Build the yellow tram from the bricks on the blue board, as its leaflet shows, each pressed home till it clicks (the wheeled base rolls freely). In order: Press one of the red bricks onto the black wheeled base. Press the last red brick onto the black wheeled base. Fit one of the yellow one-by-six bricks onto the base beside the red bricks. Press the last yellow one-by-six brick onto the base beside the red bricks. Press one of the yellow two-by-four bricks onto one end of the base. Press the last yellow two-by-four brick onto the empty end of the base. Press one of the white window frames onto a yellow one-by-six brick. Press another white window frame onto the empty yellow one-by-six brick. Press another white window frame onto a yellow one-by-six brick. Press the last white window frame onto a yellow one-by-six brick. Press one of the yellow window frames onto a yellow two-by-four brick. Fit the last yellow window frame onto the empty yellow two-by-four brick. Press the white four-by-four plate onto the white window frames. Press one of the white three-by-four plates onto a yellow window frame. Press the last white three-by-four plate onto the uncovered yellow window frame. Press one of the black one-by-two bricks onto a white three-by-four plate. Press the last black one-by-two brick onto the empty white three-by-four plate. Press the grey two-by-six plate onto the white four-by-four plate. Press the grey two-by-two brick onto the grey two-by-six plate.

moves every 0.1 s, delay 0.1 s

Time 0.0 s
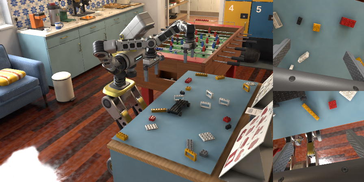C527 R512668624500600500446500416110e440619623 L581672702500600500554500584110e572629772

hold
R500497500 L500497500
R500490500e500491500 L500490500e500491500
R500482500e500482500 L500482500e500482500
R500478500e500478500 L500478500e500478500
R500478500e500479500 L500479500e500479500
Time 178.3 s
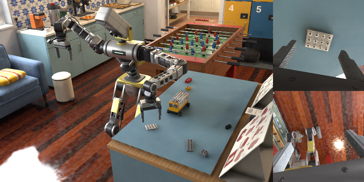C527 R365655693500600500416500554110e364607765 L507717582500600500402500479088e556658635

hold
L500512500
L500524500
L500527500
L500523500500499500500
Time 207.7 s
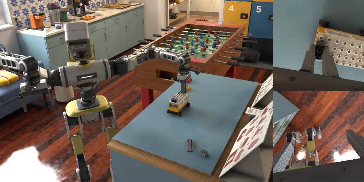C527 R376656523500600500406500466110e319606566 L564704644500600500445500416015e515653698

L500501500500500500510
L500501500500500500508
hold
hold
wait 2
L500485499
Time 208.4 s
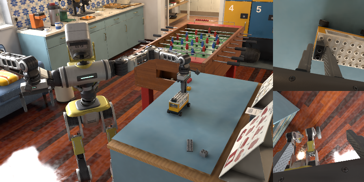C527 R376655524500600500406500466110e319607567 L564705644500600500445500416023e515654698

L500472495500499500500
L498473479500498500500
L497481461500496500540
L496493447501494501540e528502468
L495503440500493501540e529504462
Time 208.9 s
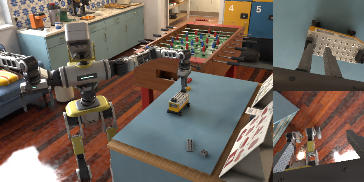C527 R376655524500600500406500466110e319607567 L563694635500600499448500414034e520652692

L495510438500494500540e527504459
L495513439500494499540
L495513440500493500515
L495513439500493500500
L495514439499494500500
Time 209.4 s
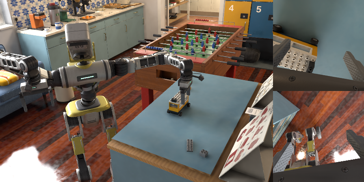C527 R376655524500600500406500466110e319607567 L560699602500600500460500408110e535655668

L495514440499494500500
L495513440500494499500
L495513439500494499500e501505441
L495514439499494500500e495504443
L496513440499494500500e489505442
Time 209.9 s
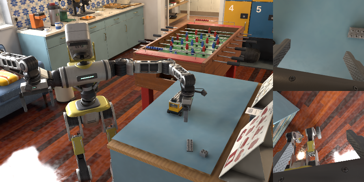C527 R376655524500600500406500466110e319607567 L557706568500600501471501404110e539659637

L496515444500494499500e484504442
L496517449500494499500
L498516461499496499500
L499515475499498500500
L501510488
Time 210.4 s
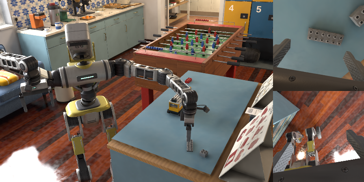C527 R376655523500600500406500466110e319607567 L554715539500600500482500402110e530661607

hold
hold
hold
hold
L502512500500499499500
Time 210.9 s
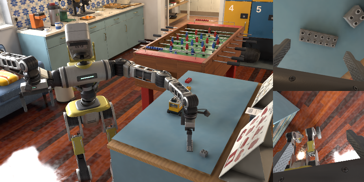C527 R376655524500600500406500466110e319607567 L554717536500600500482500402110e527662603

L503523500
L503526501
L502522501
L501514500
L500507499
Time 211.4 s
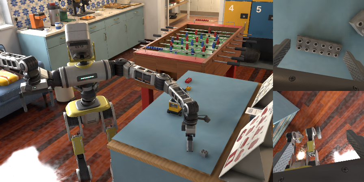C527 R376655524500600500406500466110e319607567 L556727536500600500483500401110e526666602

hold
hold
L500500500500500500460
L500500500500500500460
L500500500500500500460
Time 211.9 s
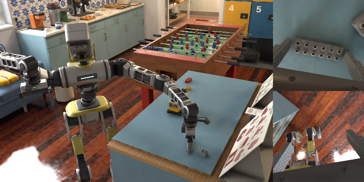C527 R376655524500600500406500466110e319607567 L556729536500600500483500401096e526667601

L500500500500500500490
L500500500500500500490
L500500500500500500490
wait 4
L500485507
L500470516500502500500
L500465531500504501500
L499468545500505501500
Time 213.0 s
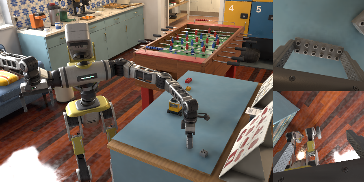C527 R376655523500600500406500466110e319607567 L556723539501600500482500402095e529665607

L498472556500507501500
L498477563501508501500
L498480566501508501500
L498481567501508501500
L498481567500509500500
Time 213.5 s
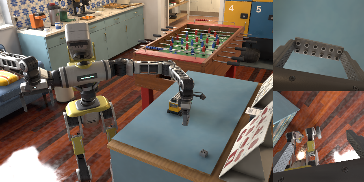C527 R376655524500600500406500466110e319607567 L555708570500600500469500405095e539659640

L498481567500509500500
L498481567501508501500
L499482567501508501500
L499485565501508501500e474495554
L499489562501508501500e471498548
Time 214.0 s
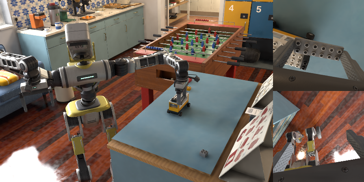C527 R376655523500600500406500466110e319607567 L555697607501600500455500411095e532653675

L499500548500507501500e474499537
L499509532500504500500
L500508516501502500500
L500503505
hold
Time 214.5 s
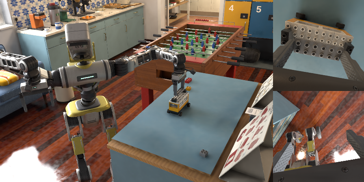C527 R376655524500600500406500466110e319607567 L554697629500600500446500416095e520652692

hold
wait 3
L501511500
L501521500
L500517500
L500508500
